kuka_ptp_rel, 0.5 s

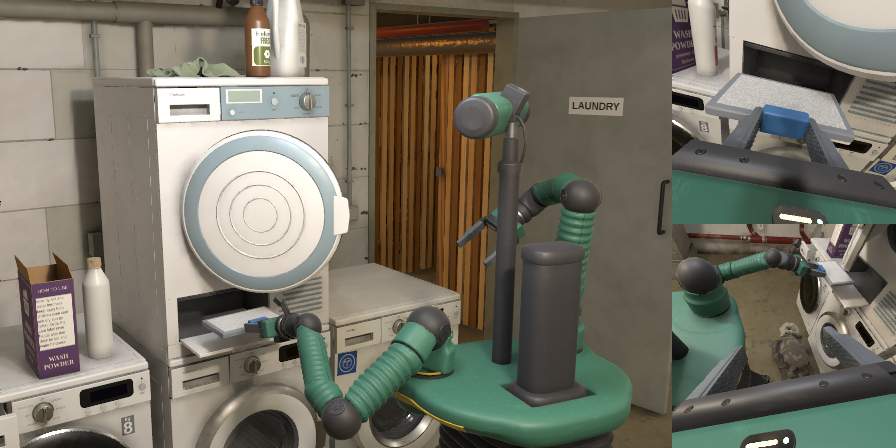R joints 10 -17 -11 122 48 93 48, 306 -85 356, 6 80 -59, 95 14 28, 110. L joints 113 121 98 131 35 -48 32, 517 501 147, 94 24 -26, 25 -97 0, 59. Torso joints 599. Base. Camera -1427 1047 851, 91 -37 -20, -38 -93 0

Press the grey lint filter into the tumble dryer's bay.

R: PTP_REL {A1 0.01, A2 0.19, A3 -0.05, A4 -0.10, A5 0.01, A6 0.02, A7 -0.08}
L: PTP_REL {A1 -0.15, A2 0.02, A3 0.02, A4 -0.03, A5 -0.12, A6 -0.09, A7 0.06}
L: GRIP(49.7)
SET_base({forward -18.8, left 52.0, turn_left -1.36})
